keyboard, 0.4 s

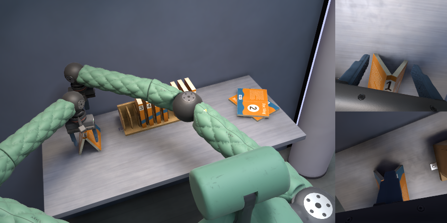R -447 927 1128, -2 99 12, 98 0 20, 0. L -425 966 945, 1 100 -5, -98 0 -19, 79. Base. Camera 1067, -5 66 75, 100 8 0

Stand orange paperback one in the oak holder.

R> d47 r2 s13 e4 L> a10 f11 w28 i10 q1 j2
